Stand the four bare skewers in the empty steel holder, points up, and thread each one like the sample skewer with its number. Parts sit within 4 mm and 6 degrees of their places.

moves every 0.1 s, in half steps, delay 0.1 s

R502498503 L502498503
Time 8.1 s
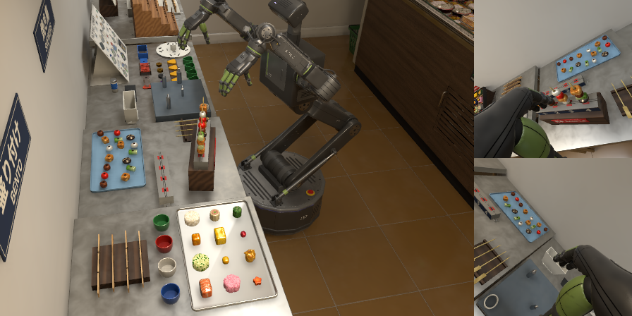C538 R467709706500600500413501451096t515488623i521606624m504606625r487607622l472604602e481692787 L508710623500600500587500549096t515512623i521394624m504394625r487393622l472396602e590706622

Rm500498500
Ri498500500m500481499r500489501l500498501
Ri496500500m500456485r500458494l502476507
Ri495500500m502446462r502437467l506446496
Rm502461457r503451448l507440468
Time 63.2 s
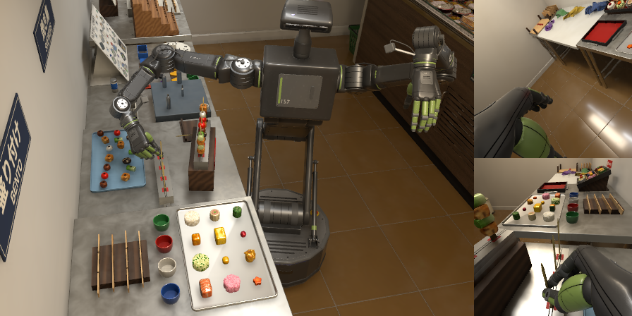C538 R441762586565576507510500400000t516537625i517551625m506544569r490541562l478540556e438708671 L634679534501600500506500600096t515512623i521394624m504394625r487393622l472396602e680676602

Rt500499500i500501500
Rt500497500i499504501
Rt500496499i499506501
Rt500491499i497519501m500500502r500500502l500500501
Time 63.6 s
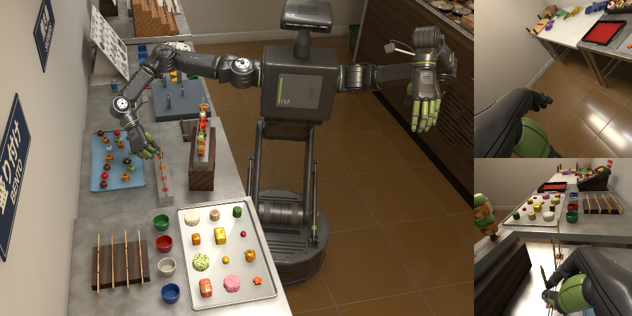C538 R441762586565576507510500400000t515534625i517550625m506544569r490541562l478540556e438708671 L634679534501600500506500600096t515512623i521394624m504394625r487393622l472396602e680676602

Rt500494500i498515501m500500503l500500502
Rt499500500i500506499m500500504r500500502
Rt500504500r500500502
Ri500498499l500500501
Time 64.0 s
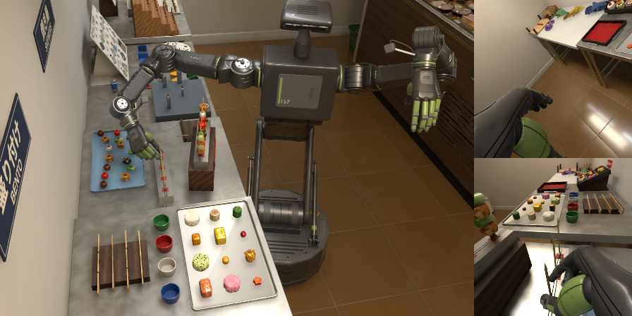C538 R441762586565576507510500400011t515528624i515565626m506544573r490541564l478540558e438708672 L634679534501600500506500600096t515512623i521394624m504394625r487393622l472396602e680676602

R497494499
R479484497r500499501
R461474499503502501500l501499501
R462472510514516503500
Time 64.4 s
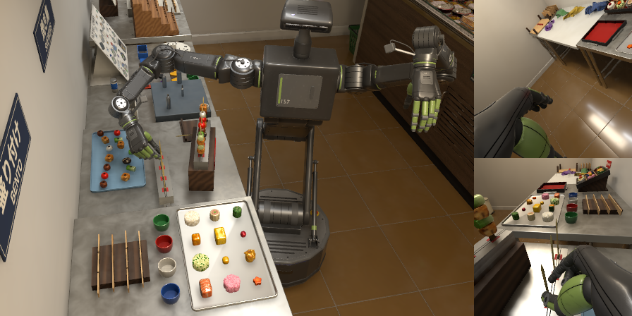C538 R439761586565576507510500400006t515532624i515562625m506544574r490541565l478540559e438708671 L634679534501600500506500600096t515512623i521394624m504394625r487393622l472396602e680676602

R476478525527530504500
R499486536535536506500
R517494541539538506500
R524498542539540506500
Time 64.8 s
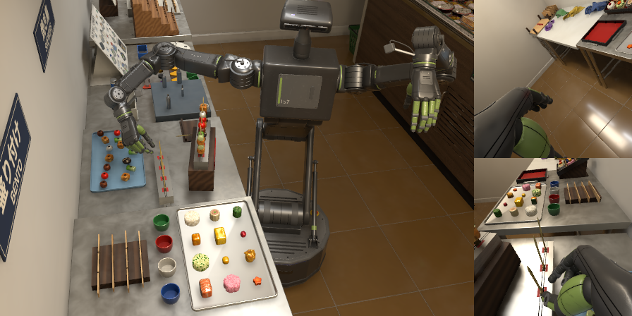C538 R434757590564577508492517402006t515532624i515562625m506544574r490540566l479539559e439705675 L634679534501600500506500600096t515512623i521394624m504394625r487393622l472396602e680676602

R525498539539542506500
R524498537539542506500
R524500537539540506500
R523500540539540506500e516462514
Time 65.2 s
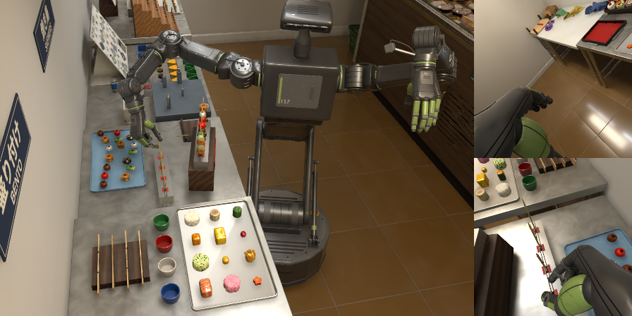C538 R438757599563577512463543418006t515532624i515562625m506544574r490540566l479539559e443697683 L634679534501600500506500600096t515512623i521394624m504394625r487393622l472396602e680676602

R523500540539540506500
R523500540539540506500
R524500537541540505500
R524500537541540505500
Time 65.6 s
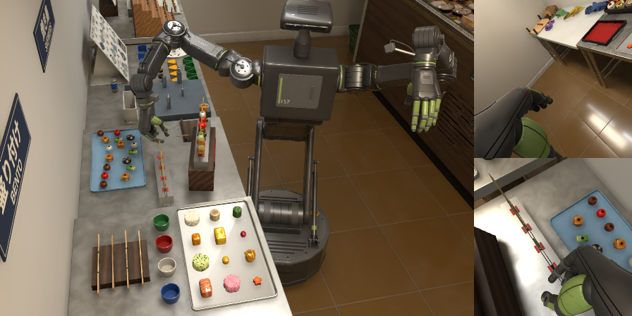C538 R443757608564576515440561448006t515532624i515562625m506544574r490540566l479539559e447688685 L634679534501600500506500600096t515512623i521394624m504394625r487393622l472396602e680676602

R523502540539540506500
R525502539539540506500
R523500540539540506500
R522500538539540506500
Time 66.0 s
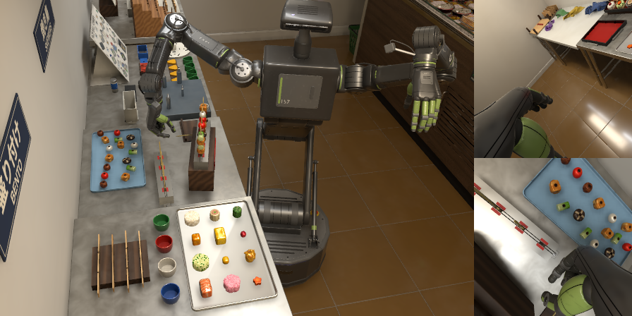C538 R448758616566573518428568488006t515532624i515562625m506544574r490540566l479539559e449680682 L635679534501600500506500600096t515512623i521394624m504394625r487393622l472396602e680676602

R522502538539540506500
R523502540539540506500
R523502540541542505500
R523500540541542505500
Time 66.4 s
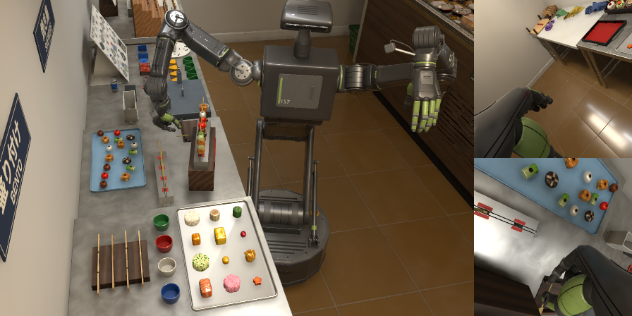C538 R453758625568571520427562529006t515532624i515562625m506544574r490540566l479539559e449675677 L635679534501600500506500600096t515512623i521394624m504394625r487393622l472396602e680676602

R523502540539540506500
R523504540539538506500
R520506539539540506500e493500474
R520512539539540506500e490506473
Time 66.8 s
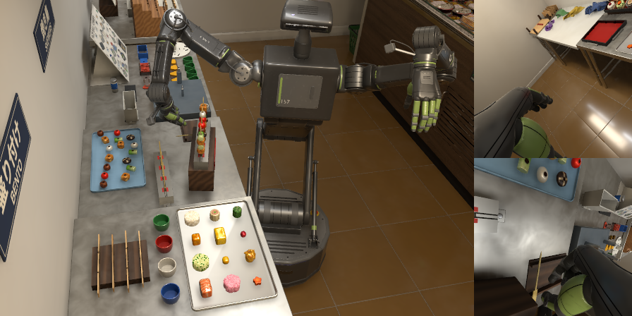C538 R458759634571568520439545566006t515532624i515562625m506544574r490540566l479539559e449672671 L635679534501600500506500600096t515512623i521394624m504394625r487393622l472396602e680676602

R522520538539540506500e487510473
R520532535539540506500
R516542532539538506500
R514550526534532505500
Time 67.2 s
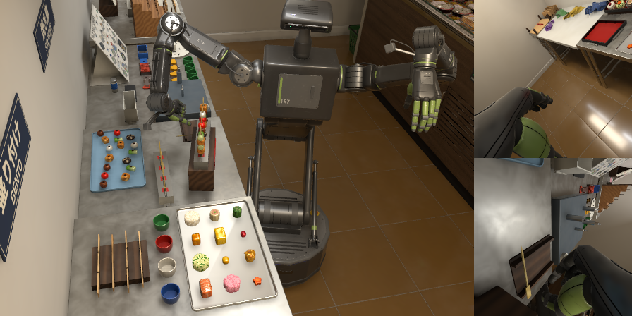C538 R462763642573566517461519590006t515532624i515562625m506544574r490540566l479539559e446675665 L635679534501600500506500600096t515512623i521394624m504394625r487393622l472396602e680676602

R510548520524526504500
R506530510514514503500
hold
hold
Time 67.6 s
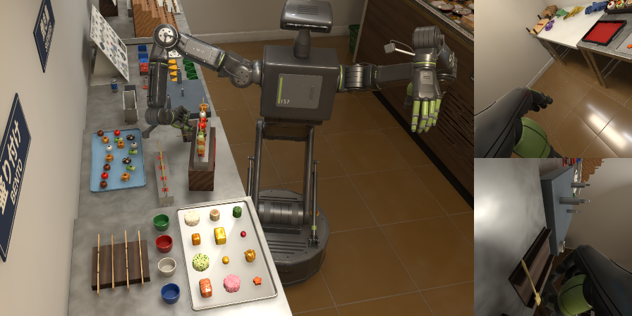C538 R464772646575564516479500598006t515532624i515562625m506544574r490540566l479539559e442682660 L634679534501600500506500600096t515512623i521394624m504394625r487393622l472396602e680676602

hold
hold
R500498500
R499498498
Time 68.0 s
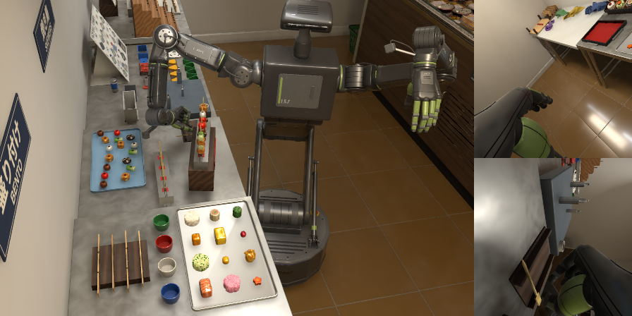C538 R464772646575565517479500598006t515532624i515562625m506544574r490540566l479539559e442682660 L635679534501600500506500600096t515512623i521394624m504394625r487393622l472396602e680676602

hold
hold
hold
R503508501
R504520500
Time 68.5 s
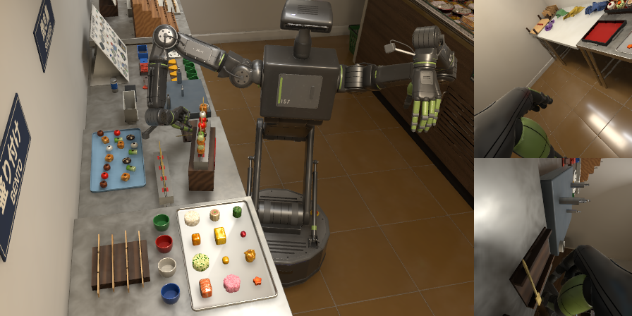C538 R464772645575565516479500598006t515532624i515562625m506544574r490540566l479539559e442682660 L634679534501600500506500600096t515512623i521394624m504394625r487393622l472396602e680676602

R503528498
R502530499
R501524502
R501516502
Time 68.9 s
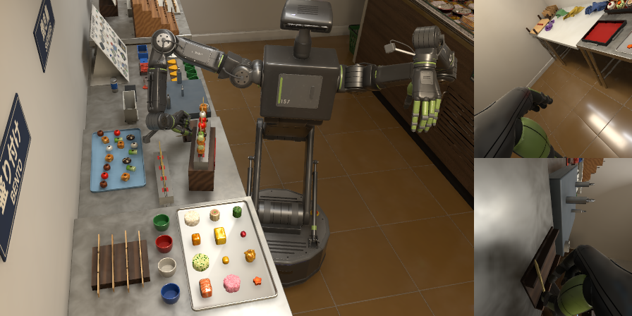C538 R464778645575564517479500598006t515532624i515562625m506544574r490540566l479539559e440687659 L634679534501600500506500600096t515512623i521394624m504394625r487393622l472396602e680676602

R500508500
hold
R503498501
hold
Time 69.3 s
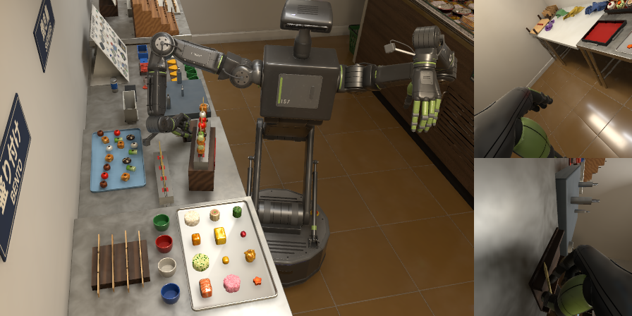C538 R464781645575564516479500598006t515532624i515562625m506544574r490540566l479539559e439689658 L634679534501600500506500600096t515512623i521394624m504394625r487393622l472396602e680676602

Rt500505500i501495500
hold
Rt500505500i501495500
Rt500504500i500495500
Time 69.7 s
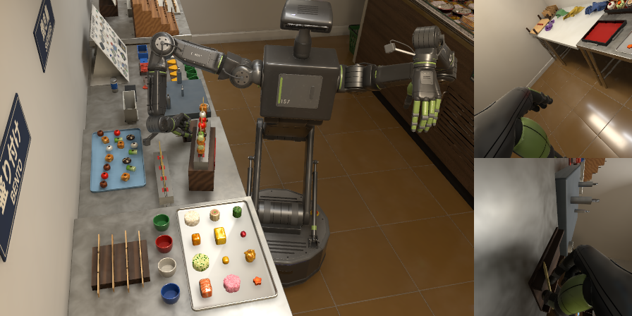C538 R464780645575565516479500598001t515535624i516559626m506544574r490540566l479539559e439689658 L634679534501600500506500600096t515512623i521394624m504394625r487393622l472396602e680676602

Rt500504500i500495500
Rt500504500i501495500
Rt500502500i501498500
Rt500503498i501495498m500500499r500500499l500500499
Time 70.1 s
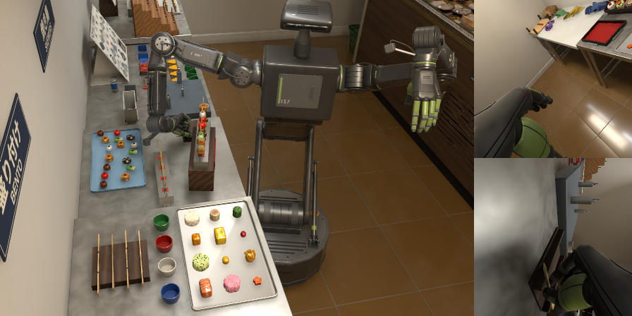C538 R464780645575565516479500598000t515539625i516555626m506544574r490540566l479539559e439689658 L634679534501600500506500600096t515512623i521394624m504394625r487393622l472396602e680676602

Rm500500498r500501498l500500498
Rt500506498i500494498m500500497r500500497l500500498
Ri500495499m500500497r500500497l501501498
hold
